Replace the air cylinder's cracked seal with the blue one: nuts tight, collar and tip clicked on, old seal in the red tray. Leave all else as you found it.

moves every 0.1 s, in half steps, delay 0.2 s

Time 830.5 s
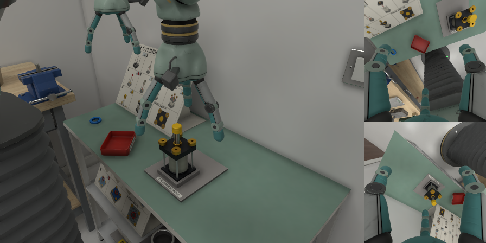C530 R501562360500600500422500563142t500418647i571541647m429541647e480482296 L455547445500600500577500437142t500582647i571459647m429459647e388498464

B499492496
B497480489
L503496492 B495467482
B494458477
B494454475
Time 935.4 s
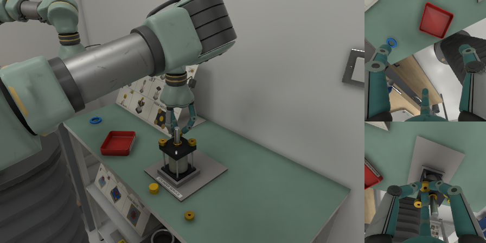C530 R497605420500600500550500413017t500484647i514509646m486508647e509520355 L417585455500600500570500428142t500582647i571459647m429459647e350524473

R500486496500542500500
R501490497500582500500m500501500
R498494496500612500500i499500500m500499499
R498496496500624500500
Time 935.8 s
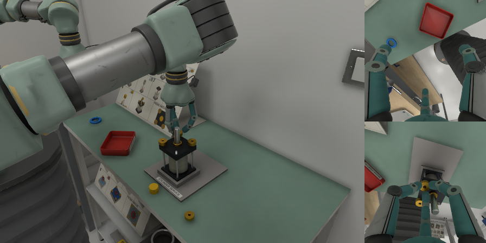C530 R498603420500600500530500405017t500484647i515508647m486510647e509519354 L418585455500600500570500428142t500582647i571459647m429459647e350524473

R498496496500626500500
R500500496500620500500
R501508497500584500500
R501516497500536500500
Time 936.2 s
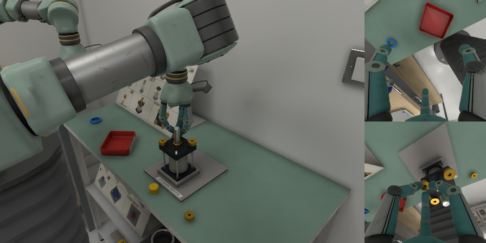C530 R497603420500600500456500410017t500484647i514508647m486509647e509520354 L417585455500600500570500428142t500582647i571459647m429459647e350524473

R499514498500470500500
R498510496502416499500m499500501
R500508496500384500500i500500499m498500501
R502508495500374500500
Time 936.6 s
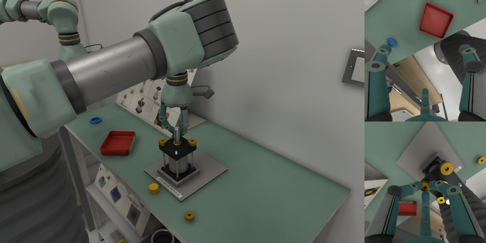C530 R497604420500600500459500409016t500484647i514509647m487507645e509521354 L417585455500600500570500429142t500582647i571459647m429459647e350524473

R503508496500372500500m498502502
R503506496500378500500
R501496497500414500500m498503503
R500488496500462500500
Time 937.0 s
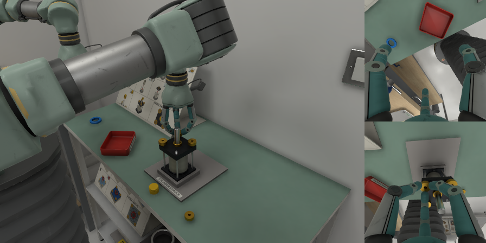C530 R497604420500600500533500405016t500483647i515509646m486507645e509520355 L417585455500600500570500428142t500582647i571459647m429459647e350524473

R500488496500528500500
R500490496502580499500
R500494496502612499500m501499499
R500496496499622498500
